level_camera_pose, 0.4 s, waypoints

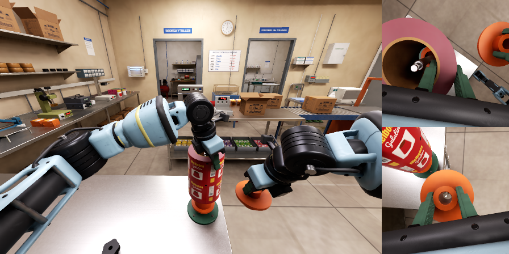R 187 330 297, -11 91 40, 97 1 24, 38. L 77 294 374, 28 95 14, 38 3 -92, 30. Base. Camera 590, 0 40 92, 100 0 0
R547583324489591540597501524038 L519574344528595514538503408030 B500500500

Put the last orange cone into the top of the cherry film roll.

R547581324489591540596499528000 L519586344528595517538505408000
